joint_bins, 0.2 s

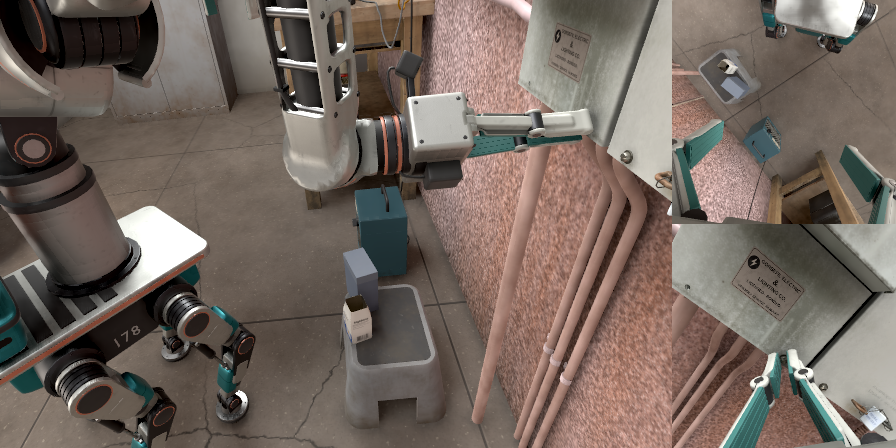R joints 10 129 -69 131 3 -106 -23, 392 -788 929, 70 -71 0, -46 -45 77, 10. L joints 141 3 -96 90 -91 105 -129, 492 -56 985, 1 0 -100, 0 100 0, 144. Torso joints 151. Camera -75 -892 1129, 56 58 -59, 67 -74 -9

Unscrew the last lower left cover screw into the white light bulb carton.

115 132 132 127 133 121 99 36 128 128 128 128 128 128 128 255 128
